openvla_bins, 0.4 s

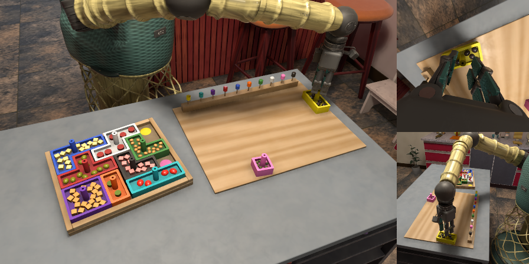R 417 -158 1136, -2 73 68, -31 65 -70, 33. Base. Camera 748, 2 -73 -69

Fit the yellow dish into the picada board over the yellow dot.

128 140 138 130 128 128 74 128 128 128
